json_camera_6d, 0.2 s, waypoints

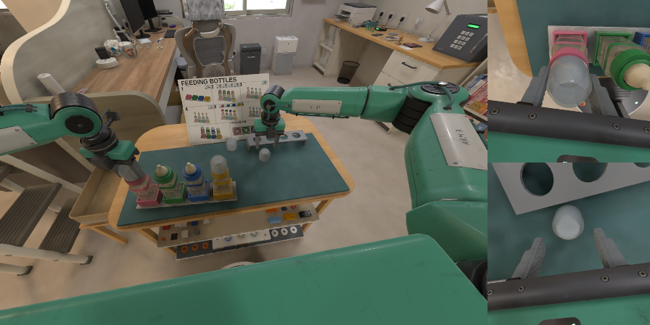R 97 -75 698, 0 64 77, 100 -7 6, 67. L -347 33 496, -2 63 78, 100 6 -2, 51. Base. Camera 1284, 0 -65 -76
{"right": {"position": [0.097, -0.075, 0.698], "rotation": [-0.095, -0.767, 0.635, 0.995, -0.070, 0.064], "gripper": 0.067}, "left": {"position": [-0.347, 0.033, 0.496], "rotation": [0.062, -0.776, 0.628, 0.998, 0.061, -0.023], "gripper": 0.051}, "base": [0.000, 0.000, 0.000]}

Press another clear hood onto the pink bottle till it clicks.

{"right": {"position": [0.096, -0.076, 0.699], "rotation": [-0.095, -0.767, 0.634, 0.995, -0.072, 0.062], "gripper": 0.067}, "left": {"position": [-0.346, 0.044, 0.508], "rotation": [0.078, -0.764, 0.640, 0.997, 0.055, -0.056], "gripper": 0.040}, "base": [0.000, 0.000, -0.001]}
